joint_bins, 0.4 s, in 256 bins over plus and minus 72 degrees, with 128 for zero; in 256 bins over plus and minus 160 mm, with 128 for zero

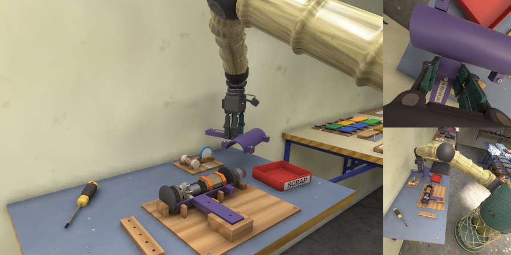R joints 118 14 -63 83 54 -64 109, 613 -809 111, 0 0 -100, 18 98 0, 40. Torso joints 591. Base. Camera 344 240 411, 38 -89 -25, -92 -39 1

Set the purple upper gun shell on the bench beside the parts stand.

118 133 132 123 135 131 137 79 127 128 128 128
